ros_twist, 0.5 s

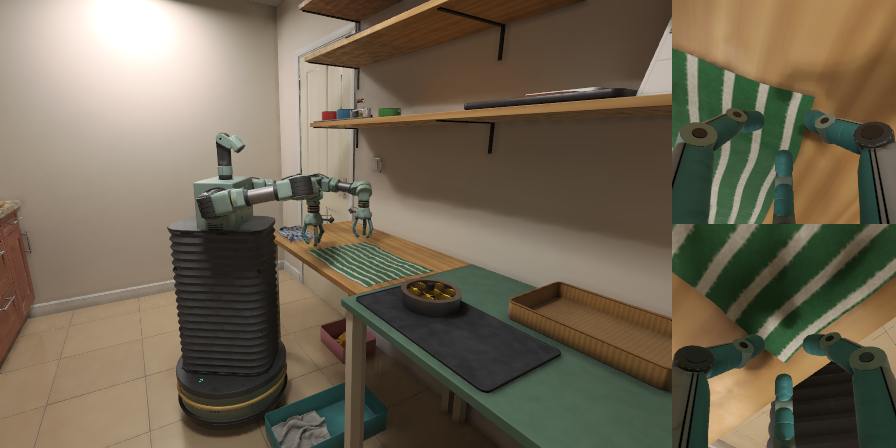R 419 73 56, 0 0 -100, -64 -77 0, 41, tips 0 -29 146, 25 14 147, -25 14 147. L 661 227 56, 0 0 -100, 17 98 0, 42, tips 0 30 147, 25 -15 146, -25 -14 147. Base. Camera 632 -1552 546, -6 97 -24, 100 7 1

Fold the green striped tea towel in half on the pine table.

right_twist: {linear: {x: 0.001, y: -0.002, z: -0.001}, angular: {x: 0.00, y: 0.00, z: 0.00}}
right_gripper: {position: 0.041}
right_thumb: {thumb_x: 0.000, thumb_y: 0.000, thumb_z: 0.000}
right_index: {index_x: 0.000, index_y: 0.000, index_z: 0.000}
right_middle: {middle_x: 0.000, middle_y: 0.000, middle_z: 0.000}
left_twist: {linear: {x: 0.000, y: -0.001, z: 0.000}, angular: {x: 0.00, y: 0.00, z: 0.01}}
left_gripper: {position: 0.042}
left_thumb: {thumb_x: 0.000, thumb_y: 0.000, thumb_z: 0.000}
left_index: {index_x: 0.000, index_y: 0.000, index_z: 0.000}
left_middle: {middle_x: 0.000, middle_y: 0.000, middle_z: 0.000}
cmd_vel: {linear: {x: 0.000, y: 0.000}, angular: {z: 0.000}}
